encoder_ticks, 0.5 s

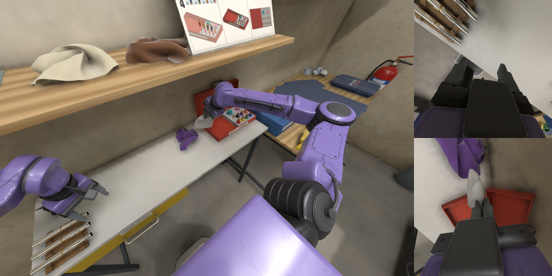R joints 127 81 53 111 -85 -68 -37, 562 -396 163, 57 0 -82, 82 0 57, 7. L joints 108 48 73 112 70 99 -118, 457 160 131, 0 0 -100, 50 -86 0, 74. Torso joints 732. Base. Head -38 48. Camera 112 -49 616, 53 -41 -74, -62 -79 0
3495,2970,2651,3312,1085,1275,1622,7,3281,2589,2880,3327,2842,3180,707,74,732,0,0,2048,1615,2594

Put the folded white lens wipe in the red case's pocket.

3484,2970,2637,3139,1198,1285,1413,5,3281,2589,2880,3327,2842,3180,707,74,732,0,0,2048,1615,2594
